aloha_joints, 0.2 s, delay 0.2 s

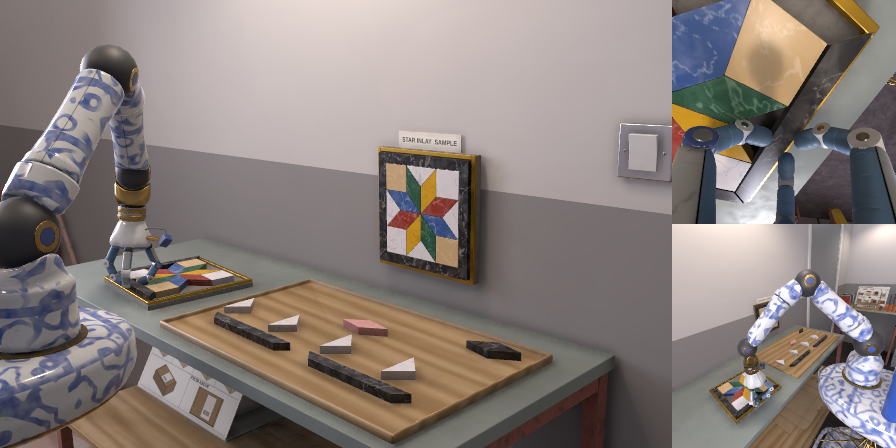R joints -23 41 25 101 -15 46 -120, 387 321 21, -12 2 -99, -99 11 12, 24, tips 0 -22 132, 15 11 130, -15 11 131. Torso joints 538. Base. Camera -325 -1110 491, 67 71 -22, 73 -69 -2
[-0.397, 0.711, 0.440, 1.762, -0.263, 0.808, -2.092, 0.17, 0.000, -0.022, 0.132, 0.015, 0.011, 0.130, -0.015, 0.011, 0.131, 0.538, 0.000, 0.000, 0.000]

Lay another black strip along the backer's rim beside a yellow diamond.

[-0.399, 0.710, 0.441, 1.765, -0.263, 0.807, -2.089, 0.24, 0.000, -0.025, 0.132, 0.022, 0.013, 0.132, -0.022, 0.013, 0.133, 0.538, 0.000, 0.000, 0.000]
